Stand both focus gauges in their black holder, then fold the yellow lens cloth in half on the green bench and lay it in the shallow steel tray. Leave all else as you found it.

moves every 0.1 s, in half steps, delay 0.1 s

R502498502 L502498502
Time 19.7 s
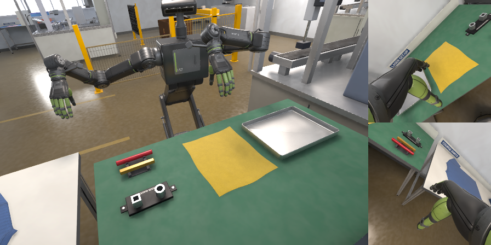C535 R358604445500600500530500405096t515488623i521606624m504606625r487607622l472604602e366600525 L528587439500600501470499595096t515512623i521394624m504394625r487393622l472396602e587557498

R502492502 L502494502
R502480502e500482500 L502480502e498482498
R502462502e500464500 L500464502e498464498
R502450502e500454498 L500450502e498452498
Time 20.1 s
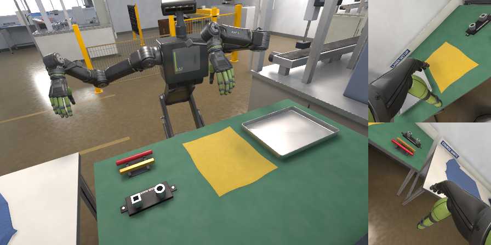C535 R358601445500600500530500405096t515488623i521606624m504606625r487607622l472604602e366599524 L528584439500600501470499595096t515512623i521394624m504394625r487393622l472396602e587555498

R500444502e499452496 L502446502e496450499
R500446502e499452496 L502448502e496452499
R502452502e500454500 L500454502e498456498
R502456502e500456502 L500456502e498456498
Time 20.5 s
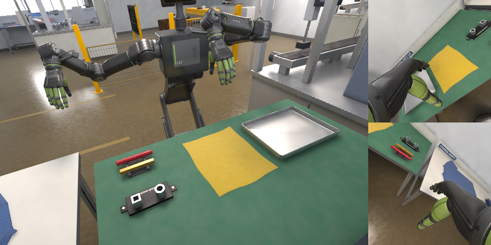C535 R358590445500600500530500405096t515488623i521606624m504606625r487607622l472604602e366588524 L528573439500600501470499595096t515512623i521394624m504394625r487393622l472396602e587545498

R502464502e501460504 L502464502e500460498
R502478502e501474506 L502480502e500474498
hold
hold
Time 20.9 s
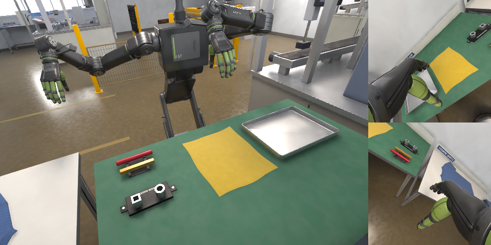C535 R358584445500600500530500405096t515488623i521606624m504606625r487607622l472604602e366580525 L528567439500600501470499595096t515512623i521394624m504394625r487393622l472396602e587537498

hold
hold
L503496504
B504499503
B516497511
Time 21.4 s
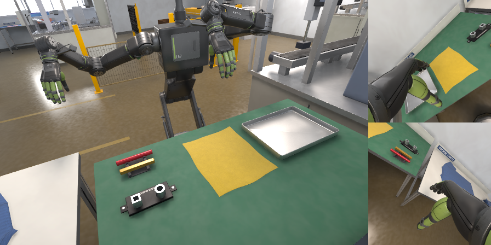C535 R358584445500600500530500405096t515488623i521606624m504606625r487607622l472604602e366580525 L528567439500600501470499595096t515512623i521394624m504394625r487393622l472396602e587537498

B530494521
B542492529
B548492533
R503500493 B547492532
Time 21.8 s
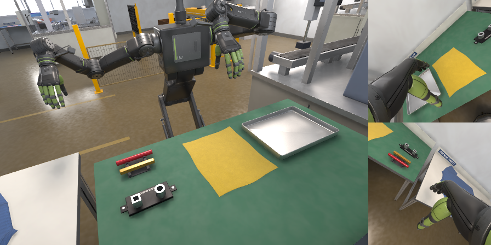C535 R366584428500600499535499406096t515488623i521606624m504606625r487607622l472604602e369580506 L535567432500600501465499594096t515512623i521394624m504394625r487393622l472396602e591537492

B539493527
B525496518
B510499508
hold
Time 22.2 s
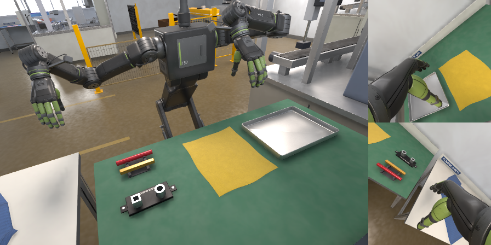C535 R380585399500600501543501410096t515488623i521606624m504606625r487607622l472604602e376580480 L549568416500600502457498590096t515512623i521394624m504394625r487393622l472396602e599537484

hold
hold
hold
hold
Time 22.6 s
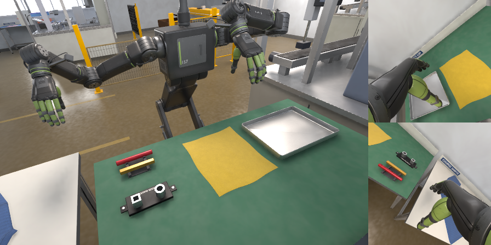C535 R379584401500600499543499410096t515488623i521606624m504606625r487607622l472604602e376580480 L548567419500600501457499590096t515512623i521394624m504394625r487393622l472396602e599537484

hold
hold
hold
hold
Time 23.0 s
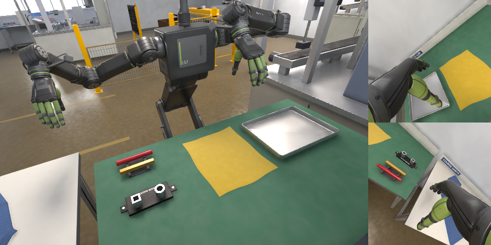C535 R380584400500600500543500410096t515488623i521606624m504606625r487607622l472604602e376580480 L549568417500600501457499590096t515512623i521394624m504394625r487393622l472396602e599537484

R514504500t500505501i500495501m500494500r500494500l500496502
R530512497t500512501i500488501m500488500r500488500l500491505
R542516498500498500500t500512501i500486501m500488500r500488500
R546520497t500512500i500489500m500488500r500488500l501494503
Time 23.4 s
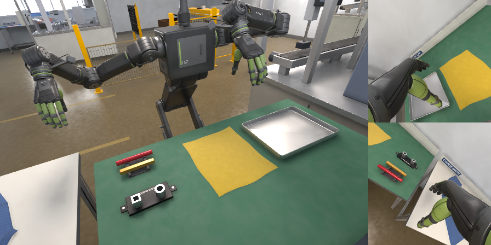C535 R383586400500600500543500410091t515494624i521599626m504600625r488600622l472600605e376581480 L549567418500600501457499590096t515512623i521394624m504394625r487393622l472396602e599537484

R552524496498498500500t500512500i500489500m500488500r500488500l501491503
R558528495498496502500t500512500i500489500m500488500r500488500l500490502
R562528494t500512500i500489500m500488500r500488500l500488501
R564528494t500511500i500488500m500488500r500488500l500488500
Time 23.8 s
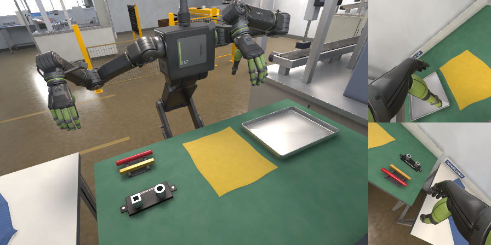C535 R394592398499600500545500411059t515509624i521583626m504584625r488584622l473588609e377584482 L549567418500600501457499590096t515512623i521394624m504394625r487393622l472396602e599537484

R564528494498498500500t500510500i500489500m500489500r500489500l500488500
R564528494498496500500t500508500i500494500m500495500r500495500l500495500e498498502
R564530494t500502500i500497500m500497500r500497500l500496500
R564530496500498500500t500499500m500499500
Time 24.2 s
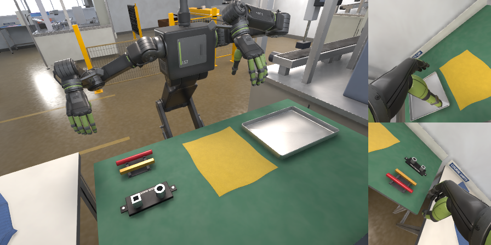C535 R407598397498600499546500411034t515522625i521570626m504571625r488571622l472574609e377584482 L549567417500600501457499590096t515512623i521394624m504394625r487393622l472396602e599537484

R564530494t500503499i500497499m500497499
R564528494498496500500t500501500i500499500m500499500
R562528494t500502500i500501500
R562528494498498500500
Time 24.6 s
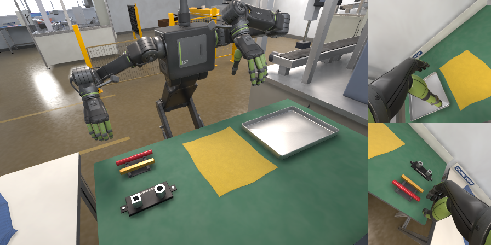C535 R421605395498600499548500412029t515524624i521568625m504569625r488570622l472572609e377582479 L549567417500600501457499590096t515512623i521394624m504394625r487393622l472396602e599537484

R564530496500498500500i500501500
R562530496500496500500e499470470
R552534496e498468474
R540540496
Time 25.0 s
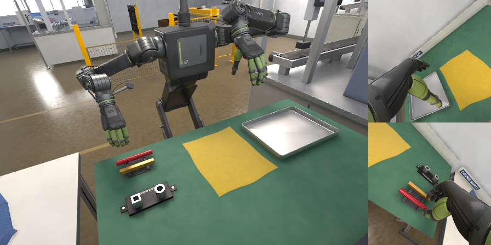C535 R434612393497600499550501413030t515524624i521569625m504569625r488570622l472572609e377577473 L549567417500600501457499590096t515512623i521394624m504394625r487393622l472396602e599537484

R528538500498500500500
R520534501
R512530502
R506524501
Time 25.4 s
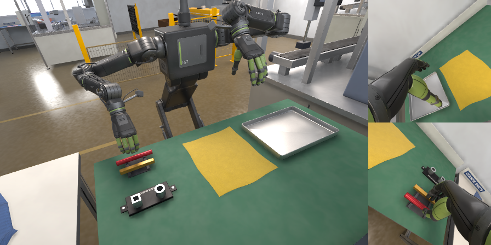C535 R441621393497600499550500414030t515524624i521569625m504569625r488570622l472572609e377573469 L549567417500600501457499590096t515512623i521394624m504394625r487393622l472396602e599537484

R502514502
R500502502
hold
hold
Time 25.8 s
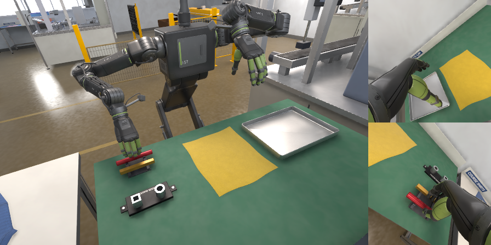C535 R442625392497600498550500414030t515524624i521569625m504569625r488570622l472572609e377572469 L549567417500600501457499590096t515512623i521394624m504394625r487393622l472396602e599537484

R501498504500498500500
hold
R500504502
R500514502
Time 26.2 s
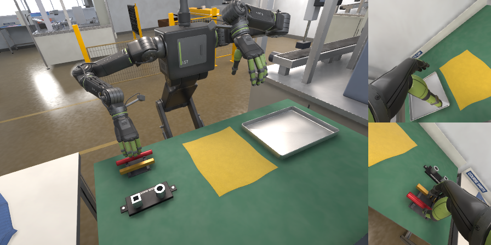C535 R442625393497600498551500414030t515524624i521569625m504569625r488570622l472572609e377573469 L549567417500600501457499590096t515512623i521394624m504394625r487393622l472396602e599537484

R502522502
R502526502
R502524502e501490492
R500522502e501488492
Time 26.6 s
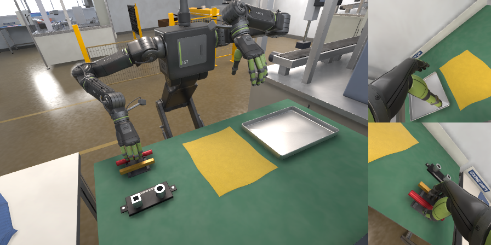C535 R442631393497600499551500414030t515524624i521569625m504569625r488570622l472572609e378572468 L549567417500600501457499590096t515512623i521394624m504394625r487393622l472396602e599537484

R501518504
hold
hold
hold
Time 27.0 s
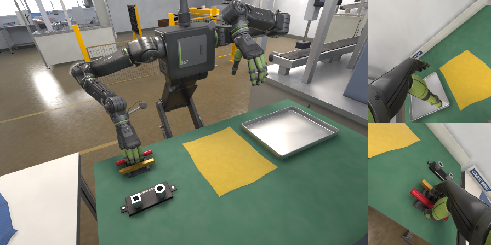C535 R442634393497600498551500414030t515524624i521569625m504569625r488570622l472572609e378571467 L549567417500600501457499590096t515512623i521394624m504394625r487393622l472396602e599537484

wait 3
R502494502
hold
R503496504
hold
hold
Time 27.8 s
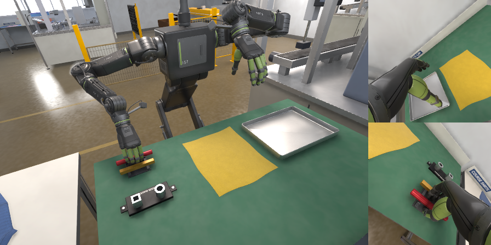C535 R442633393497600498551500414030t515524624i521569625m504569625r488570622l472572609e378571467 L549567417500600501457499590096t515512623i521394624m504394625r487393622l472396602e599537484

Rt500505500i500495500m500495500r500495500l500495500
hold
Rt500505500i500494500m500495500r500495500l500495500
Rt500504500i500494500m500495500r500495500l500495500
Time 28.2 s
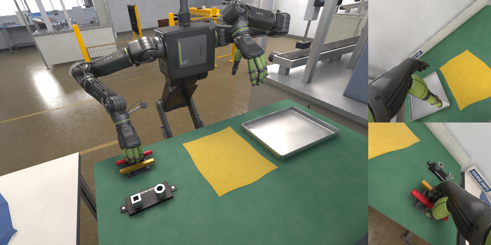C535 R442634393497600498551500414021t515529624i521565626m504565625r488565622l472568609e378571467 L549567417500600501457499590096t515512623i521394624m504394625r487393622l472396602e599537484

Rt500504500i500494500m500495500r500495500l500495500
Rt500499500i500499500m500495500r500494500l500495500
Rt500502499i500497499m500499499r500493500l500493500
Rt500508498i500495498m500499499
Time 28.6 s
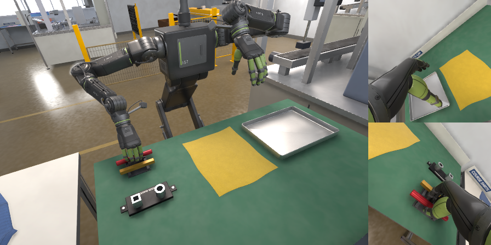C535 R442633393497600498551500414018t515529625i521562626m504560626r488559622l472562609e378571467 L549567417500600501457499590096t515512623i521394624m504394625r487393622l472396602e599537484

Rt501514496i500492498m500498499r500498499
Rt501517496i499491498m500497499r500497499
hold
Ri499491497
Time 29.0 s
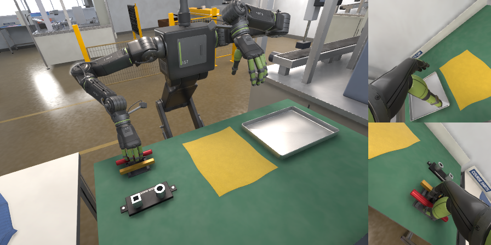C535 R442633393497600498551500414015t515531624i521561626m504560625r487558622l472557609e378571467 L549567417500600501457499590096t515512623i521394624m504394625r487393622l472396602e599537484

Rr501496498
Rt501515495
hold
R500494502t501518494i500489496m500496498
R500476502t502524491i500486495m500494498
R502454500500502498500t502525490i500485494
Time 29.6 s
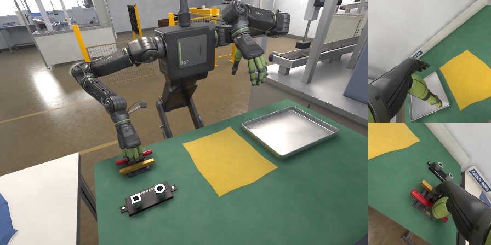C535 R442633393497600499551500414015t515531624i521561626m504560625r487557622l472557609e378571467 L549567417500600501457499590096t515512623i521394624m504394625r487393622l472396602e599537484

R507440491498506486500t502526490i499484494m501493497l500499500
R511438480498510474500
R514448472498514464500
R515460465499518456500
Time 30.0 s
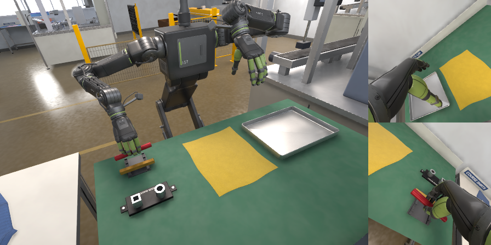C535 R444621390510599498546493411014t516532624i521561626m504560625r488557622l472556609e377574469 L549567418500600501457499590096t515512623i521394624m504394625r487393622l472396602e599537484

R517468463499518452500
R519470465497518452500
R519470465497518454500e508524501
R519470465499520454500e510526498
